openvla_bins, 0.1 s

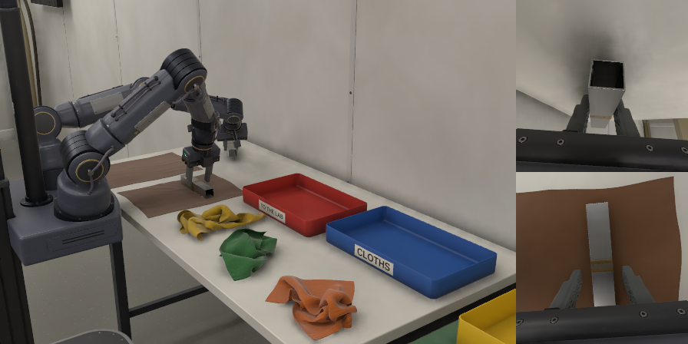R -192 25 1961, -15 82 55, 83 -19 52, 55. L -103 -96 2314, -8 52 85, -99 6 -13, 30. Base. Camera 1504, -2 -94 -33

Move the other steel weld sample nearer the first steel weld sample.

129 123 125 128 128 128 129 126 125 125 129 128 128 0 128 128 128
